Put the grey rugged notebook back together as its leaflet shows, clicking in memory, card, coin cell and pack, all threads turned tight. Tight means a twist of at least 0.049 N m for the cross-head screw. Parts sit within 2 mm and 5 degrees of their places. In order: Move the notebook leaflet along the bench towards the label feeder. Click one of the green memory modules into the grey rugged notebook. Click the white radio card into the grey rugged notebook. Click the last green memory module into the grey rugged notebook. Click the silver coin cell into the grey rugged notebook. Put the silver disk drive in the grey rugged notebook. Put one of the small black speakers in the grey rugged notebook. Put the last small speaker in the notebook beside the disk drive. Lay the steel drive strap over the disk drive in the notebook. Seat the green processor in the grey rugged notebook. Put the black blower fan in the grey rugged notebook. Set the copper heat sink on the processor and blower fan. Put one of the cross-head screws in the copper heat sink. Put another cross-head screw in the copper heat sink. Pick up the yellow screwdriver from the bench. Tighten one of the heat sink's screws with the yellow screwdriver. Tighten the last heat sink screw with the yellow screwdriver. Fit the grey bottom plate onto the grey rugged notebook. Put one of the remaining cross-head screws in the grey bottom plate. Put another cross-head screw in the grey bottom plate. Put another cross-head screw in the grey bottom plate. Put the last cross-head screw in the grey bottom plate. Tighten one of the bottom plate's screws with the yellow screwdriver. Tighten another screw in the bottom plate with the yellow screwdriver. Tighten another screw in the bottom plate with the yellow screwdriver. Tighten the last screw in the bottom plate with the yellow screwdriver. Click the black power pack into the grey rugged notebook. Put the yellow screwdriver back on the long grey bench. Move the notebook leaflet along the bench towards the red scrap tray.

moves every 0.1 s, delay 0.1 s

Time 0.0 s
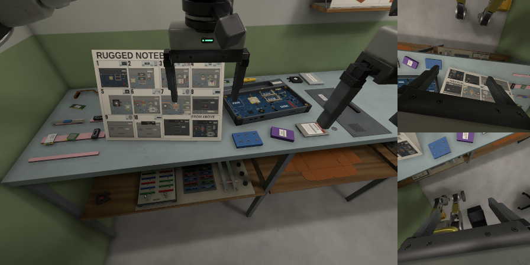C547 R566541297500600500600500502110e619487248 L505545320500600500400500497110e436502301

hold
B505500502
B518500506
B534500511
B546501515
B552501518
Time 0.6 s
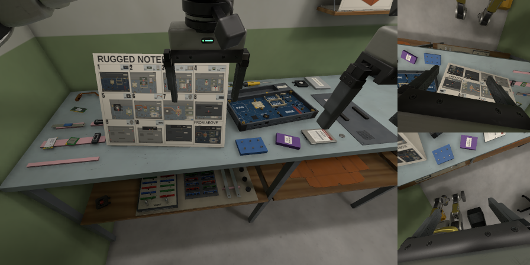C546 R566541297500600500600500502110e619487245 L505545320500600500400500497110e437503299

B551501517
B542500514
B527500509
hold
B500500493
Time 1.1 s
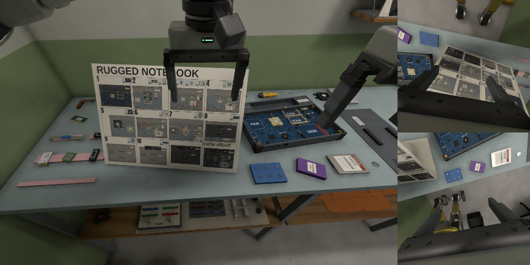C547 R566541297500600500600500502110e619487247 L505545320500600500400500497110e436502300

B498500481
B499500468
R501501501 L501501502 B500500456
L501500500 B501500446
B502500437
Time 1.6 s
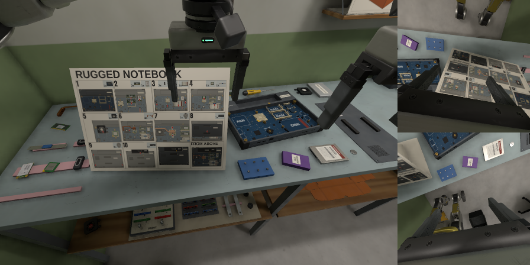C547 R566541297500600500600500502110e619487250 L505545320500600500400500497110e435502299

B501500431
R501500500 L501500500 B501500426
B501500423
B501500423
B500500426
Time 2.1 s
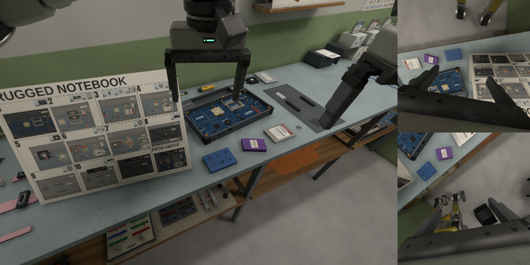C547 R566541297500600500600500502110e619487251 L505545320500600500400500497110e434502299

B500500430
B500500436
B501500444
L499500500 B501500454
R499500501 B500500465
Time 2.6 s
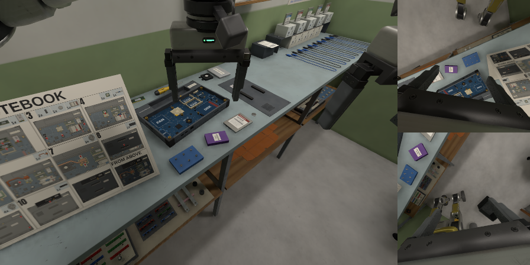C547 R566541297500600500600500502110e619487248 L505545320500600500400500497110e437502301

L499500500 B500500478
L499500500 B500500490
R499500501
hold
hold
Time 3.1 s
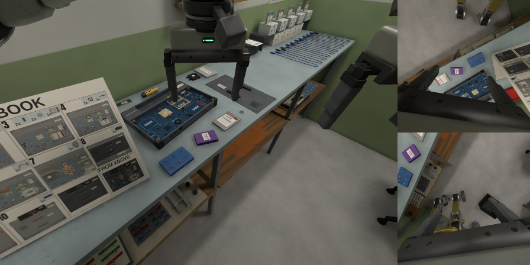C547 R566541297500600500600500502110e619487248 L505545320500600500400500497110e437502301

hold
L495495497499496501460
L488488492498490502460
L478478485496482504460e485481490
L468471479493475505478e478470483
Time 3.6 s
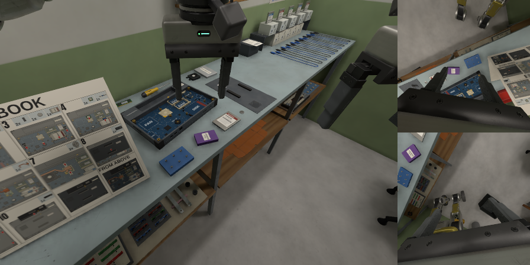C547 R566541297500600500600500502110e619487248 L501541318498600498401498487063e435501300

L460467476491469505500e471466477
L455469477490466504500e465475476
L449479483489465503500e458490478
L444490491489466502500e454503479
L440499497489467501500e452512478
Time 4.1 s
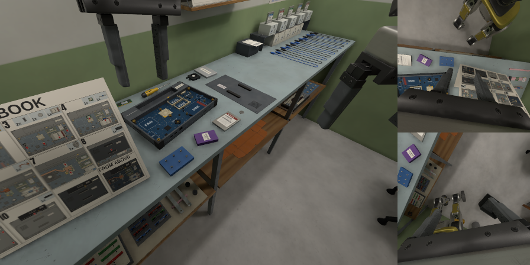C546 R566541297500600500600500502110e619487248 L481528308497598481421486440050e418489289

L438505500489467500500e452517475
L438507502489467498500e454519472
L439507503490468497500e458520469
L439507504490468496500e463521468
L440507504491468495500
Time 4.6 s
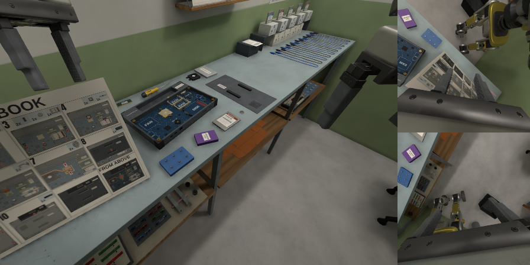C547 R566541297500600500600500502110e619487248 L448529308517592465469472409050e393497274

L440507505492468494500
L440507506493468494500
L440506507494468493500
L441506508495468492500
L445506508496471492500
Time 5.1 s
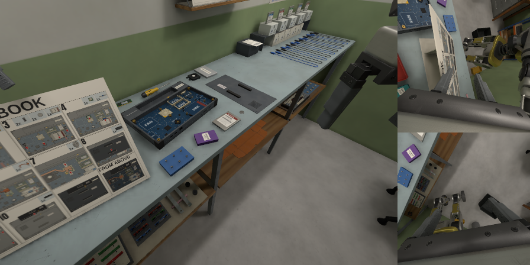C547 R566541297500600500600500502110e619487248 L412533311551582474525457413050e379509258

L451505507498474493500
L464504506499481495500
L477502504500488497500
L490501503500495499500
hold
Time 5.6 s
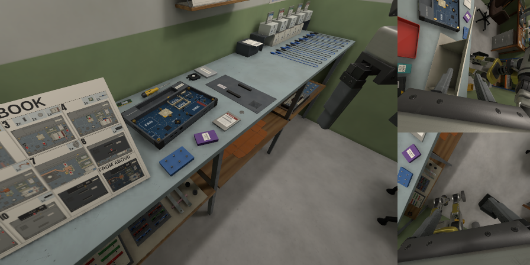C547 R566541297500600500600500502110e619487248 L392535314566575493550450429050e375514251

L501500501500500500500
Le500496499
hold
hold
hold
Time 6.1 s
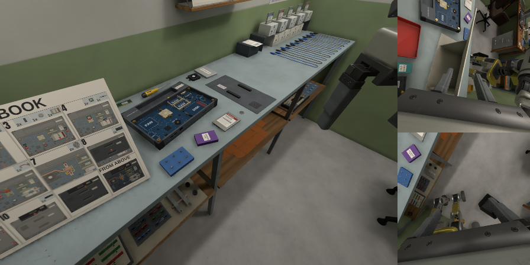C547 R566541297500600500600500502110e619487248 L392536314566575493550450429050e375514251

hold
L502502499
L504504499
L508508499500501500500
L511512498
L513514498500501500500
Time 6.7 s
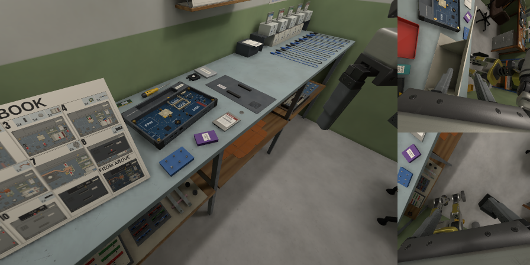C547 R566541297500600500600500502110e619487248 L395538313566575492549450429050e375515250

L514515498
L515516498
L515517498
L513515498
L511513498
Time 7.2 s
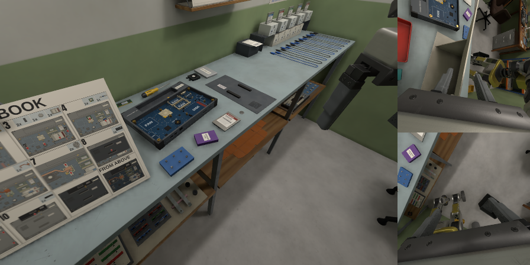C547 R566541297500600500600500502110e619487248 L402547312565575492549450428050e373518246

L509510499
L506506500
L502503500
hold
hold
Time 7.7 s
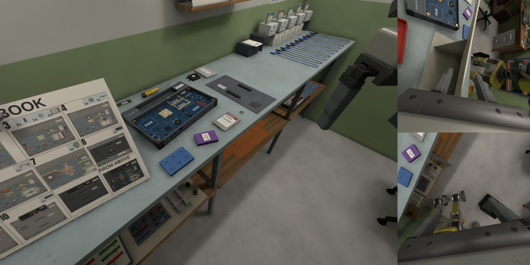C547 R566541297500600500600500502110e619487248 L406551312566575492549450428050e373519245

L500500500500500500460
L500500500500500500460
L500500500500500500464
hold
hold
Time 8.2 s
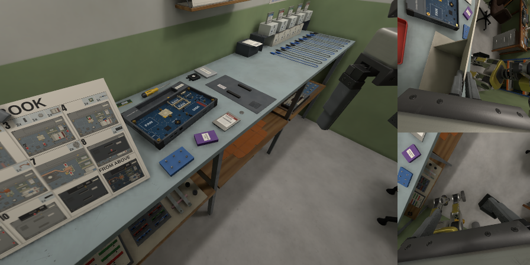C547 R566541297500600500600500502110e619487248 L406551312566575492549450428002e373519245

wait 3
L500498500
L500495500
L500487499
L501479499
L501470500
